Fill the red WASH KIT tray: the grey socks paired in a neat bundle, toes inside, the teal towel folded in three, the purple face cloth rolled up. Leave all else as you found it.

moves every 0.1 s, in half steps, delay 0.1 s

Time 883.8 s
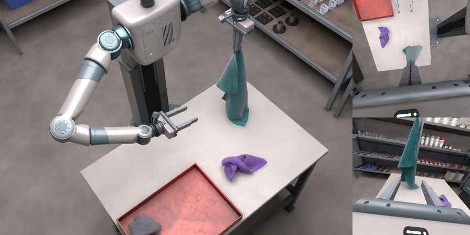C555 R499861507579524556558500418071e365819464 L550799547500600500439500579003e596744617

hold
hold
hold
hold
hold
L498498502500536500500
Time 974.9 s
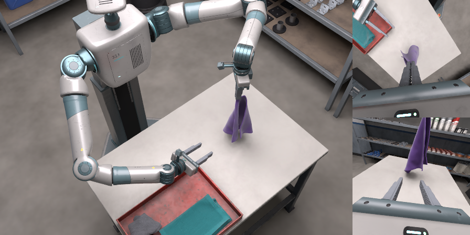C555 R514890474566537565570500428060e386847431 L551833505500600500498500600003e571771588

L496498501500518498500
hold
hold
hold
hold
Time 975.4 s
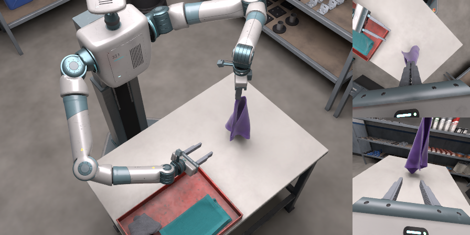C555 R514890474566537565570500428060e386847431 L551833505500600500508500600003e571772588

hold
hold
hold
hold
hold
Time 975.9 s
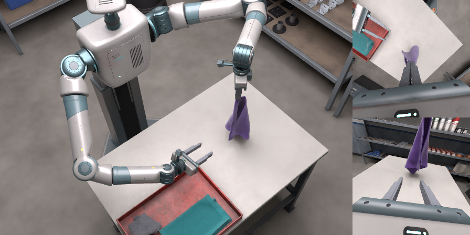C555 R514890474566537565570500428060e386847432 L550833505500600500508500600003e571772588

hold
hold
hold
hold
hold
